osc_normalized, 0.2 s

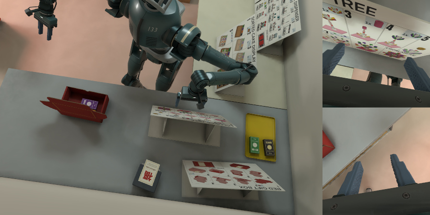R 408 -432 245, 50 0 -87, 0 -100 0, 50. L 269 403 271, 16 7 -98, 54 -84 3, 108. Base. Camera 725 473 1313, -33 -15 -93, -60 80 8

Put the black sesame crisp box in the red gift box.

[0.000, 0.000, 0.000, 0.000, 0.000, 0.000, 0.08, -0.166, 0.232, 0.034, -0.069, 0.048, 0.212, -0.96, 0.000, 0.000, 0.000]
